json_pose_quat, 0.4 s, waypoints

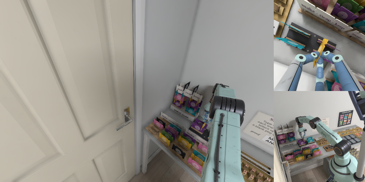R 249 -574 108, -8 22 -97, 99 9 -6, 0, tips 0 -7 146, 5 5 146, -5 5 146. Base. Camera 47 162 744, 70 -45 -55, -54 -84 0
{"arm": {"position": [0.249, -0.574, 0.108], "rotation": [0.106, -0.671, -0.732, -0.054], "gripper": 0.000, "thumb": [0.000, -0.007, 0.146], "index": [0.005, 0.005, 0.146], "middle": [-0.005, 0.005, 0.146]}, "base": [0.000, 0.000, 0.000]}

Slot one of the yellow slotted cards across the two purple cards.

{"arm": {"position": [0.249, -0.575, 0.108], "rotation": [0.105, -0.672, -0.732, -0.053], "gripper": 0.009, "thumb": [0.000, 0.004, 0.140], "index": [-0.008, -0.003, 0.137], "middle": [0.008, -0.004, 0.137]}}
